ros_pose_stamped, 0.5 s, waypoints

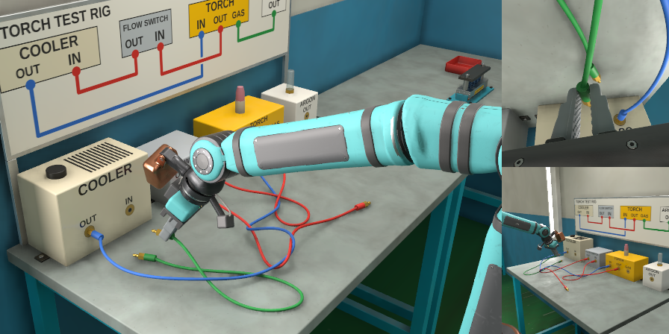R 630 -187 77, 50 -9 -86, 17 98 0, 13. Camera 219 771 750, 22 -86 -45, -97 -26 2
pose: {position: {x: 0.6305, y: -0.1871, z: 0.0765}, orientation: {x: 0.085, y: 0.960, z: -0.021, w: 0.264}}
gripper: {position: 0.0126}

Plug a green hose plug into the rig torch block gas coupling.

pose: {position: {x: 0.5681, y: -0.3965, z: 0.1116}, orientation: {x: 0.125, y: 0.956, z: -0.035, w: 0.264}}
gripper: {position: 0.0000}
